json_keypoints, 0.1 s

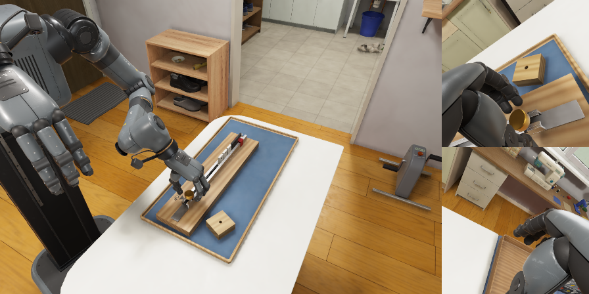R 503 -52 1236, 0 0 -100, 100 0 0, 96, tips 17 -13 122, 29 106 123, 6 107 125, -18 107 121. L 464 229 870, -1 -1 -100, -92 -40 1, 40, tips 16 -19 124, 26 -75 125, 6 -75 125, -13 -40 66. Base. Camera 908 -149 1541, -49 58 -65, 76 65 0
{"right": {"points": [502.7, -51.6, 1355.9, 444.7, -51.8, 1235.9, 560.7, -51.7, 1235.9], "thumb": [16.9, -12.7, 121.9], "index": [29.1, 106.0, 123.5], "middle": [5.6, 107.0, 124.6], "ring": [-18.0, 106.8, 121.1]}, "left": {"points": [465.5, 230.0, 989.6, 437.2, 217.2, 869.9, 491.7, 241.1, 869.3], "thumb": [16.3, -18.9, 123.6], "index": [26.1, -74.9, 124.7], "middle": [5.6, -75.1, 124.8], "ring": [-13.1, -40.0, 66.4]}, "base": [0.0, 0.0, 0.000]}

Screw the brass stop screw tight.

{"right": {"points": [502.9, -51.8, 1355.8, 444.9, -51.9, 1235.8, 560.9, -51.9, 1235.8]}, "left": {"points": [468.1, 228.5, 989.4, 446.9, 205.2, 869.7, 484.6, 252.0, 869.0], "thumb": [16.3, -18.8, 123.6], "index": [26.2, -74.8, 124.7], "middle": [5.6, -75.1, 124.6], "ring": [-13.2, -40.0, 66.5]}}
